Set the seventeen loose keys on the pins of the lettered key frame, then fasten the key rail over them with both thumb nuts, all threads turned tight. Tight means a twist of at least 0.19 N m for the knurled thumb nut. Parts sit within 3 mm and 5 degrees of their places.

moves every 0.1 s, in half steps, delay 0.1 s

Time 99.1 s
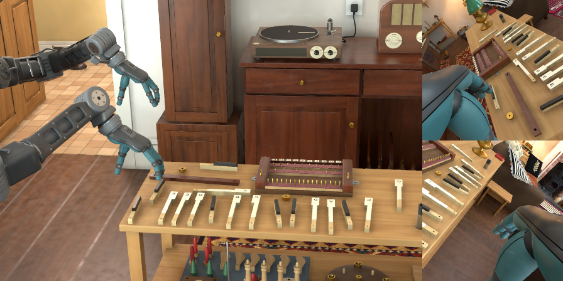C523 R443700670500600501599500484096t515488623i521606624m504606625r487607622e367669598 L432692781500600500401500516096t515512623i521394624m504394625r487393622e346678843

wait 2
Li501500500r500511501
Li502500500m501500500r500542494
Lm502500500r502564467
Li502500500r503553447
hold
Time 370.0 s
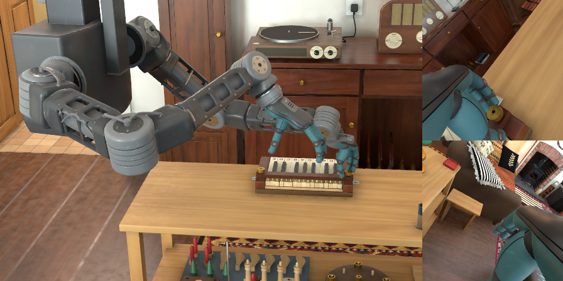C523 R542671627500600501594500466096t515488623i521606624m504606625r487607622e454639570 L593738736500600500438501421036t514477624i524426626m506424626r490460566e494690756

L525500469i500506499m501508498
L519500474i500499500m500510498
Lm500509497
Lm500501500
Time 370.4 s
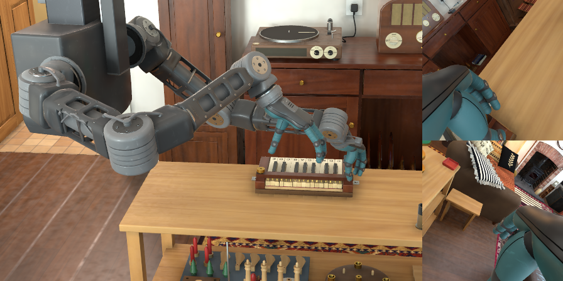C523 R542670626500600501594500466096t515488623i521606624m504606625r487607622e454639570 L597738731500600500438500422030t514477624i524432625m506431625r490460566e498688751

Li500498500
Lm500497501
hold
L504500507
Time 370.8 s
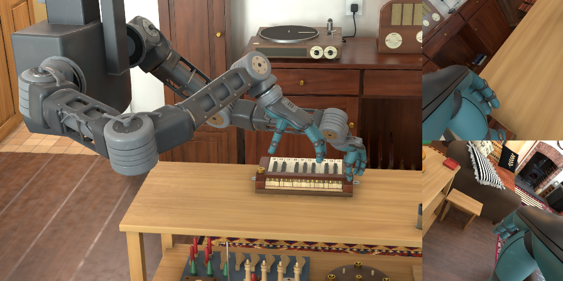C523 R542670626500600501594500466096t515488623i521606624m504606625r487607622e454639570 L597738731500600500438500422031t514476624i524430625m507430625r490460566e498687750

L516500533
L525500554
L508498556
L481500540
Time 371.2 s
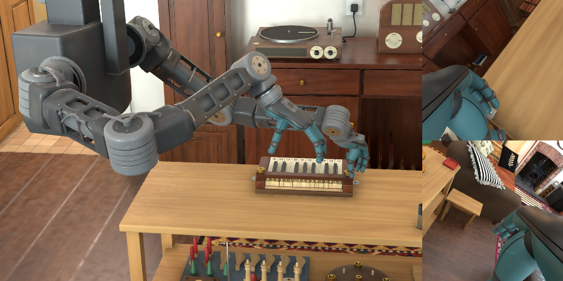C523 R542670627500600501594500466096t515488623i521606624m504606625r487607622e454639570 L601738738500600500438500422032t514476624i524429625m507429625r490460566e499686752

L461504529
L453506522e468520543
L444506501t491498500
L446504477t492495499
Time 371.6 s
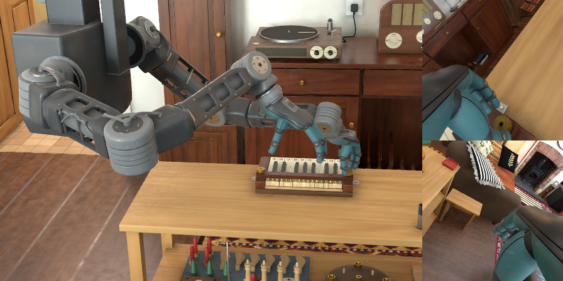C523 R542670626500600501594500466096t515488623i521606624m504606625r487607622e454639570 L593738743501600499438500422035t518480625i524429625m507429625r490460566e494689760

L475502462t498498500
L507500467t501500500
L526498474i500504500
L529498470i501506500
